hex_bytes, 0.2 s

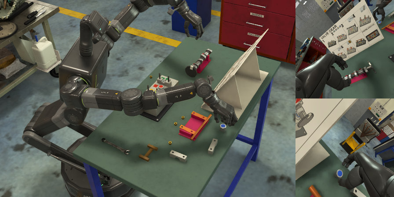R 262 1213 1170, -1 100 0, 95 1 -31, 41, tips 15 19 124, 24 75 125, 6 75 125, -10 40 66, -22 39 59. L 165 1058 1664, 0 100 0, -89 0 46, 35, tips 14 -22 124, 24 -71 125, 7 -72 125, -10 -40 66, -21 -39 60. Camera 2119, -5 67 74, 100 7 0

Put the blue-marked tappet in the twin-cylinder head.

8087EB85180080080093D800800800800800800800800800800800800800800800800800800800800800A2B800800800800800800800800800800800800800800800
